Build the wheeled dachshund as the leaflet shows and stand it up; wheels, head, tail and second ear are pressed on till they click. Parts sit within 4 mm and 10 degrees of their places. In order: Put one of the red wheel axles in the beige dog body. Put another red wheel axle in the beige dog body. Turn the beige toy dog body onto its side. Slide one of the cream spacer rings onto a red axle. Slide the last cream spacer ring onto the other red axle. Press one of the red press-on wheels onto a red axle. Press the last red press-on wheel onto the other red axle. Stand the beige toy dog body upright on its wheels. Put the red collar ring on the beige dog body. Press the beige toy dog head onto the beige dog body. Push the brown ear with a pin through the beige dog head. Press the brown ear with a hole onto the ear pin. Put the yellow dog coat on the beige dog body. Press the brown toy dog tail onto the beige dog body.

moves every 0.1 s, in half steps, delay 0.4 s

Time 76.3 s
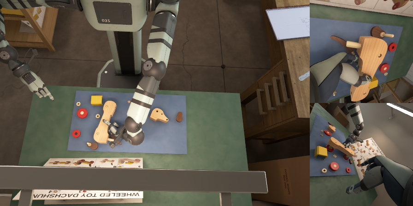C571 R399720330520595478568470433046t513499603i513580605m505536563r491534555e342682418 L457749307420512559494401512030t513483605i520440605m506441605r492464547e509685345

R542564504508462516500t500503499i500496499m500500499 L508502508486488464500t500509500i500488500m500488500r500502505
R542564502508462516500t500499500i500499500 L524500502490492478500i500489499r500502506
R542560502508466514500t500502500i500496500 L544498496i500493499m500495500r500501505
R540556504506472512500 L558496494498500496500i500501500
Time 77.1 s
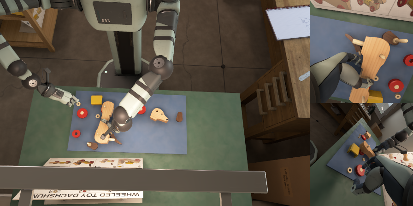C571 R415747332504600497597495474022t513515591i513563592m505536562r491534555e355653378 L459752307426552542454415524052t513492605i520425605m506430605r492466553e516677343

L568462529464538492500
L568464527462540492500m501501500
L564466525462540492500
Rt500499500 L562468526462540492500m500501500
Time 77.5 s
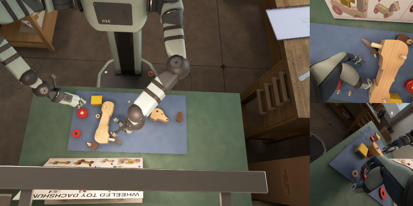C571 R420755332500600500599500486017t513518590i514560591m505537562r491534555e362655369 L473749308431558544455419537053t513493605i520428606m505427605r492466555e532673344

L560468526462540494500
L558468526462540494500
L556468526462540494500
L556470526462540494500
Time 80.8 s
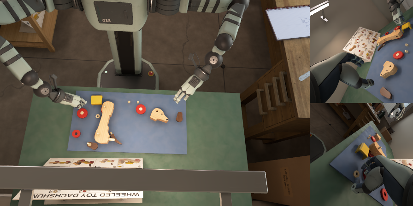C571 R420757332500600500599500486018t513518591i514561592m505536563r491534555e362656368 L540716330478595476560532573052t513493605i520429606m505429605r492466555e595674421

hold
R498500504
R498502502
R498504502
R500506502
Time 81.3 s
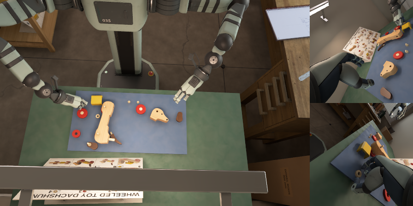C571 R421759332500600500599500486018t513518591i514561592m505536563r491534555e363658367 L540716330478595476560532573052t513493605i520429606m505429605r492466555e595674421

R500506502
R500506502
R498506502
R498498502
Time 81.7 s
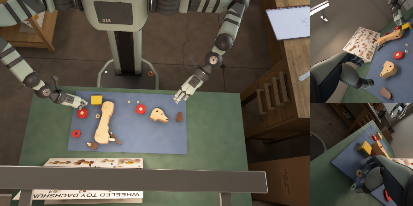C571 R420760332500600500599500486018t513518591i514561592m505536563r491534555e363658366 L540716330478595476560532573052t513493605i520429606m505429605r492466555e595674421

R498498502
hold
hold
hold
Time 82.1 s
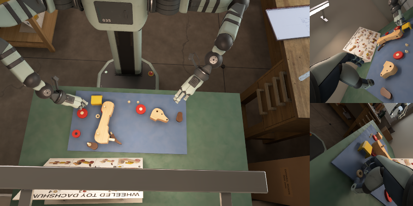C571 R421760332500600500599500486018t513518590i514560591m505536563r491534555e363659366 L540716331478595476560532573052t513493605i520429606m505429605r492466555e595674421

hold
Rt501501500i500499500
R498500502t501504500i500496500
Rt501505500i501495500
Ri501495500
R498500504i500495500
Rt500502500i500495500
Rt500502500i500496501
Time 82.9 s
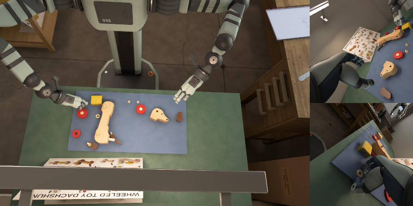C571 R421760332500600500599500486017t514519591i514560591m505536563r491534555e363659366 L540716330478595476560532573052t513493605i520429606m505429605r492466555e595674421

Rt500503500i500495501
Rt500500499i500499499m500500499
R498502502t500502498i501497498m500500497r500500498
hold
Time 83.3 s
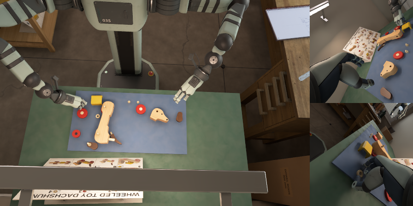C571 R420760332500600500599500486010t514523591i515554591m505536563r491534555e363659366 L540716330478595476560532573052t513493605i520429606m505429605r492466555e595674421

Rt500503499m500500497r500500497
Ri500498500m500500497
R500502502r500500498
Rr500501498
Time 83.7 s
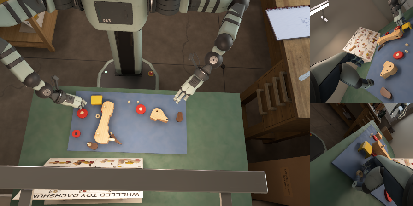C571 R420760332500600500599500486009t514523590i515552591m505536562r491534555e363659366 L540716330478595476560532573052t513493605i520429606m505429605r492466555e595674421

hold
R498500500
Ri500497499
Ri500496499m500501499
Rt501503499m500501498r500500499
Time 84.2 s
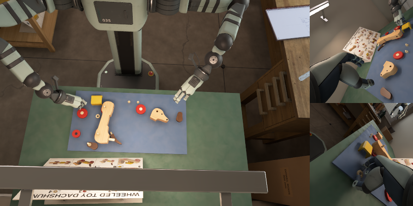C571 R420760332500600500599500486008t514524590i515552591m505536558r491534551e363659366 L540716330478595476560532573052t513493605i520429606m505429605r492466555e595674421

Rr500500498
Rm500500498
R500496502r500501499
R500486502r500501499
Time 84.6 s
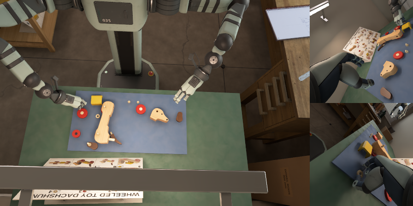C571 R420760332500600500599500486008t514524590i515552591m505537557r491535551e363659366 L540716330478595476560532573052t513493605i520429606m505429605r492466555e595674421

R500478502t500502499i501497499
R500472502m500500501r500500501
R508468490
R522464472500500502500m500500502r500499502
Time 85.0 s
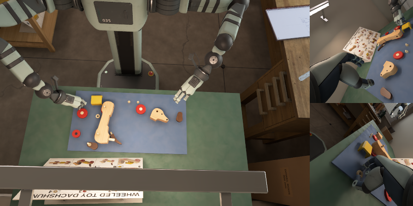C571 R420760332500600500599500486008t515524591i515552592m505537555r491535549e363658366 L540716330478595476560532573052t513493605i520429606m505429605r492466555e595674421

R542462448502500506500i500497499
R555460428502500508500
R563460417500498510500
R565460415500500510500
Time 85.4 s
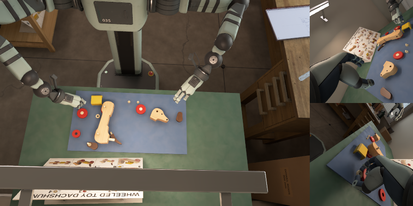C571 R421754331500600500599500486008t515524591i515552592m505537556r491536549e363655367 L539716331478595476560532573052t513493605i520429606m505429605r492466555e595674421

R567460415500500510500
R565460417500500510500
R563464417500500510500
R557470424500500508500
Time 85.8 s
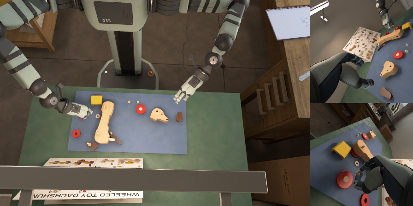C571 R433746315493600501599507487008t515524591i515552592m505537557r491535550e375650359 L540716330478595476560532573052t513493605i520429606m505429605r492466555e595674421

R542494446500500506500i501496498
R518524476t500504499i501495498m500500499r500500499
R502530496
Rm500500498
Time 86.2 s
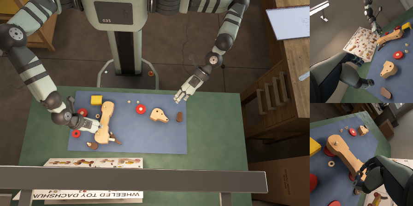C571 R447739298486599502598514487008t515524591i515552592m505537557r491535550e394649350 L540716330478595476560532573052t513493605i520429606m505429605r492466555e595674421

Rr500501499
R498498504t500505498
hold
R498500502
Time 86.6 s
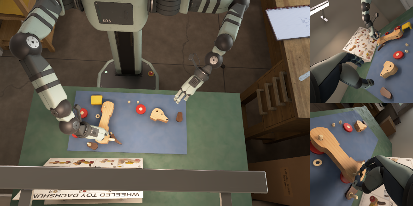C571 R451742293484599503598516487008t515524591i515552592m505537556r491535549e404654346 L540716330478595476560532573052t513493605i520429606m505429605r492466555e595674421

R496502504
R496506504
R496508504
R498510504
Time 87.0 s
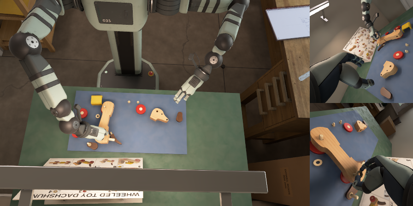C571 R451742293485599502598516487008t514524591i515552592m505537555r491536549e403654346 L540716330478595476560532573052t513493605i520429606m505429605r492466555e595675421

R498510502
R498512502
R498512502
R498512502
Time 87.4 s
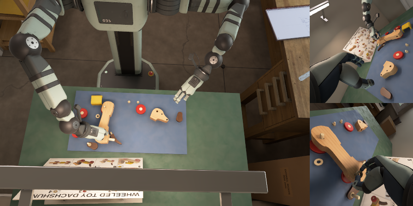C571 R451743293485599502598516487008t514524591i515552592m505537555r491536549e403655346 L540716330478595476560532573052t513493605i520429606m505429605r492466555e595674421

R498506502
hold
hold
Rt500503499i500497499
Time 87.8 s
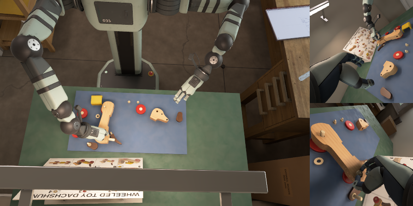C571 R451746293485599502598516487008t514524591i515551592m505537555r491536549e404656346 L540716330478595476560532573052t513493605i520429606m505429605r492466555e595674421

Rt500501500i500499500
R498498502t500499500i500501500
hold
Rt500498500i500502500
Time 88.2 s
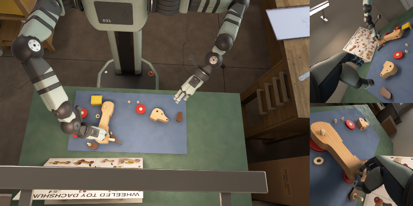C571 R451747293485599502598516487008t514524591i515551592m505537555r491536549e404657346 L540716330478595476560532573052t513493605i520429606m505429605r492466555e595674421

Rt500498500i500502500
Rt499495500i499506500m500500504r500499503
Rt500495500i499508500m500500505r500498505
Rt500497499i499506500m500500505r500498505
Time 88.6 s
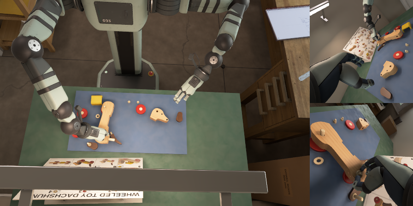C571 R451747293485599502598516487009t514523591i515552592m505537555r491536549e404657346 L540716330478595476560532573052t513493605i520429606m505429605r492466555e595674421

Rm500500504r500499504
hold
R498496502m500500502
hold
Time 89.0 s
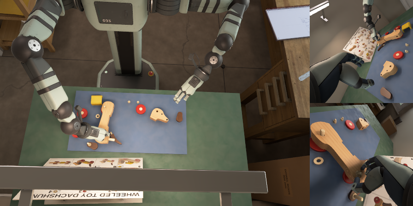C571 R451747293485599502598516487017t514518591i514559592m505537559r491534552e404657346 L540716330478595476560532573052t513493605i520429606m505429605r492466555e595674421

hold
R498490504
R498472504
R496460510500506500500e484478508
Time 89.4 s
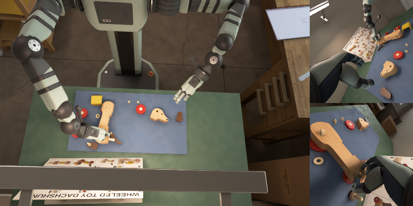C571 R451746293485599502598516487018t514518590i514560592m505537562r491534555e404657346 L540716330478595476560532573052t513493605i520429606m505429605r492466555e595674421

R492466526498520498500
R490480540498536496500
R488494548496548494500
R488500548496554494500
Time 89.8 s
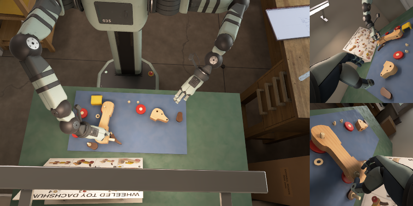C571 R451743293485599502598516486018t514518590i514560592m505537562r491534555e403655346 L540716330478595476560532573052t513493605i520429606m505429605r492466555e595674421

R488502546494554494500
R490504542494554496500
R490504542496554496500
R488504542496556494500
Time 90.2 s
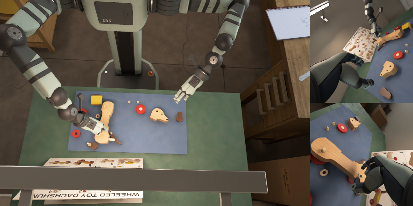C571 R449740301488599504591512460018t514518590i514560592m505537562r491534555e393649350 L540716330478595476560532573052t513493605i520429606m505429605r492466555e595675421

R488504542494556494500e490500504
R490508540494554496500e504504496
R492518534496554496500
R494530524496554496500
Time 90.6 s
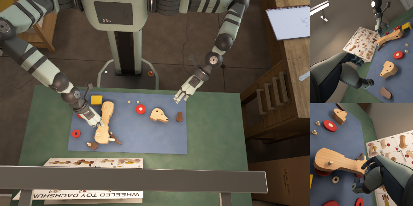C571 R447741310493600505569508428018t514518590i514560592m505537562r491534555e385647354 L540716330478595476560532573052t513493605i520429606m505429605r492466555e595675421

R496542512496550496500
R496550504496540496500
R496550502498522498500
R496540504
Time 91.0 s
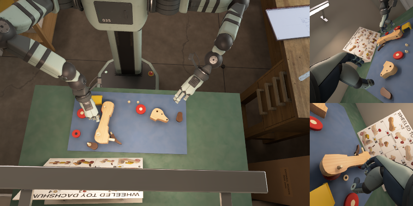C571 R445743317498600503535503406018t514518590i514560592m505537562r491534555e386648354 L540716331478595476560532573052t513493605i520429606m505429605r492466555e595674421

R496522502
hold
R500498502498500500500
hold
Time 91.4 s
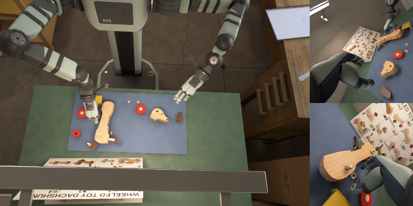C571 R445753318500600501513501401018t514518590i514560592m505537562r491534555e394654349 L540716330478595476560532573052t513493605i520429606m505429605r492466555e595674421

hold
R498508500
R496518500
R496520500498500500500
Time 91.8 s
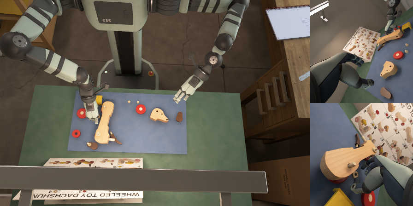C571 R445755318500600501513501401018t514518590i514560592m505537562r491534555e395656348 L540716330478595476560532573052t513493605i520429606m505429605r492466555e595674421

R496516500
R498510502
hold
hold
